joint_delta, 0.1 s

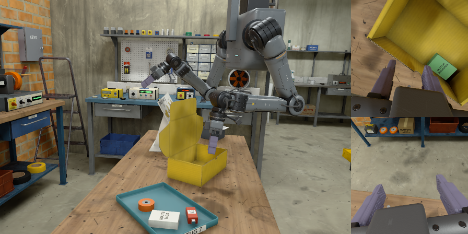R joints 8 22 -23 130 5 -84 26, 525 -181 339, 77 0 -64, 0 -100 0, 94. L joints -34 -7 13 135 -1 -91 -27, 256 317 124, 14 7 -99, -22 -97 -10, 49. Torso joints 592. Base. Camera 551 1394 482, -13 -97 -20, -99 12 3

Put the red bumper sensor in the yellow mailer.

R501499500499500500500500 L558500566477562514570500 B500500500
